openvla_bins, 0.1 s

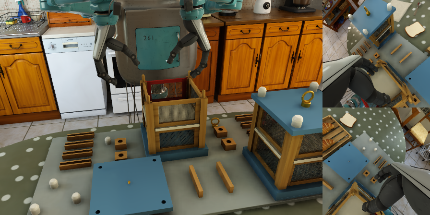R -107 -104 746, 61 64 47, -77 61 18, 70, tips 15 4 124, 21 89 126, 4 89 125. L 64 -121 767, -53 78 32, -83 -41 -38, 70, tips 15 -4 125, 21 -89 126, 4 -89 126. Base. Camera 591, -3 -88 -48

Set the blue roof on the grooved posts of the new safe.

128 128 128 128 128 128 187 128 128 128 128 128 128 128 128 128 128 128 128 128 128 128 188 128 128 128 128 128 128 128 128 128 137 122 128
